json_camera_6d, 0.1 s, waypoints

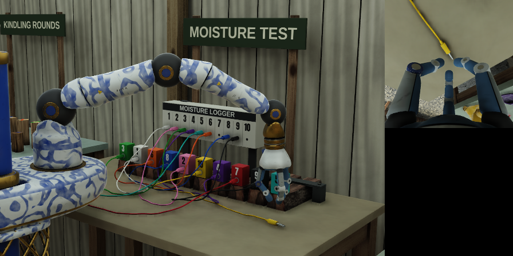R 246 203 1666, 6 98 16, 94 0 -35, 23, tips 0 -19 147, 17 10 147, -16 10 147. Base. Camera 1364, 1 -98 -18
{"arm": {"position": [0.246, 0.203, 1.666], "rotation": [0.340, -0.173, 0.924, 0.938, 0.001, -0.346], "gripper": 0.023, "thumb": [0.000, -0.019, 0.147], "index": [0.017, 0.010, 0.147], "middle": [-0.016, 0.010, 0.147]}, "base": [0.000, 0.000, 0.000]}

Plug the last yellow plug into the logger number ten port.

{"arm": {"position": [0.251, 0.219, 1.661], "rotation": [0.397, -0.154, 0.905, 0.918, 0.070, -0.391], "gripper": 0.023, "thumb": [0.000, -0.020, 0.147], "index": [0.017, 0.010, 0.147], "middle": [-0.016, 0.010, 0.147]}, "base": [0.000, 0.000, 0.001]}
